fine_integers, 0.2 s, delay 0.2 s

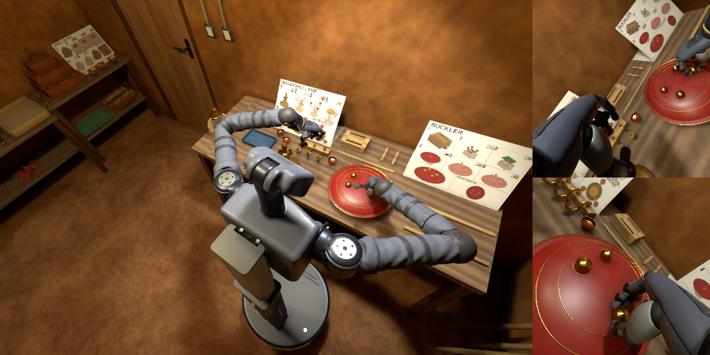R 530 -167 96, -1 1 -100, 91 42 -1, 18, tips 12 27 124, 25 56 125, 6 65 126, -10 43 56, -22 41 51. L 491 130 311, 0 0 -100, -89 45 0, 29, tips 16 -17 107, 17 -77 108, 6 -44 74, -10 -40 66, -21 -39 60. Base. Camera -213 -275 1165, 41 44 -80, 60 -79 -12
52965,-16669,9593,-16842,-26387,-15,1834,1211,2703,12370,2473,5604,12529,562,6469,12587,-1002,4305,5586,-2181,4134,5104,49110,13042,31132,16517,-26700,29,2877,1586,-1670,10663,1658,-7740,10805,626,-4354,7428,-960,-4011,6614,-2143,-3874,5975,0,0,0

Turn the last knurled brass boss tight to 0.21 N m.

52742,-16973,9485,-22553,-21719,31,0,2134,5444,11364,2079,4142,11888,543,4360,11485,-1014,4332,5564,-2117,4057,5117,49007,12955,31210,16523,-26713,25,2881,1588,-1582,10698,1656,-7743,10800,627,-4355,7438,-964,-4025,6618,-2125,-3873,5977,-1,0,3
